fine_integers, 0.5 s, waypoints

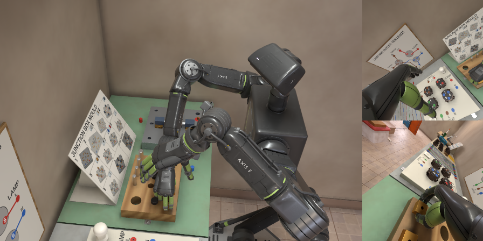R 373 176 80, 0 1 -100, 0 100 1, 28, tips 15 26 124, 24 69 125, 7 69 125, -9 40 58, -21 40 52. L 352 391 471, 0 0 -100, -100 0 0, 96, tips 15 12 123, 21 -106 124, 4 -106 125, -13 -107 122, -28 -104 102. Base. Camera 278 1019 1173, 6 -77 -63, -99 -10 3
37310,17640,7960,21,-31392,-84,2824,1528,2592,12398,2434,6896,12498,685,6937,12462,-942,4046,5771,-2128,4048,5249,35234,39076,47071,22199,-22184,11,9600,1504,1195,12310,2111,-10563,12425,402,-10617,12531,-1256,-10692,12153,-2815,-10435,10223,0,0,0

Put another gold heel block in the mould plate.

39684,10102,13201,151,-31406,-75,1322,1727,5190,11485,2238,5470,12101,605,5575,11968,-1042,4137,5682,-2157,4226,5088,35207,39044,47067,22202,-22188,3,9600,1502,1194,12310,2112,-10563,12425,402,-10616,12531,-1257,-10692,12153,-2816,-10435,10224,-1,8,3
